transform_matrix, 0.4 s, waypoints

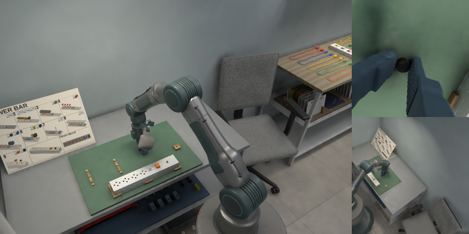R 581 80 828, -21 2 -98, -97 10 21, 21. Base. Camera -285 532 1862, 62 -46 -64, -59 -81 1
matrix: -0.101 -0.972 -0.212 0.581 -0.995 0.100 0.018 0.080 0.004 0.213 -0.977 0.828; gripper: 0.021
base: 0.000 0.000 0.000

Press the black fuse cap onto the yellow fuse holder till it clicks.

matrix: -0.093 -0.973 -0.212 0.581 -0.996 0.091 0.016 0.080 0.004 0.212 -0.977 0.824; gripper: 0.010
